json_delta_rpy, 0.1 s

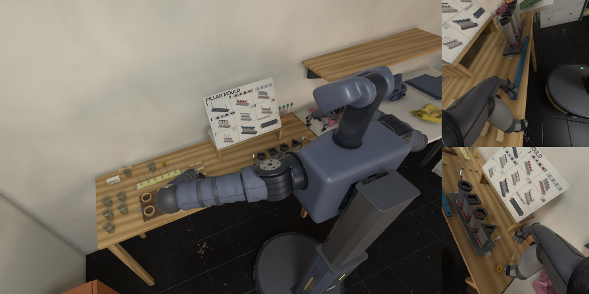R 430 -269 215, 0 0 -100, 87 50 0, 57, tips 15 11 124, 24 83 125, 6 83 125, -10 40 66, -21 39 60. L 373 330 41, -29 -3 -96, -50 86 12, 62, tips 15 -7 124, 23 -86 125, 5 -83 125, -10 -40 66, -21 -39 60. Base. Camera -286 486 1097, 66 -20 -72, -37 -92 -8

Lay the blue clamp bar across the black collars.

{"left": {"position": {"x": 0.4, "y": 0.6, "z": 0.9}, "grip": 0.66}}
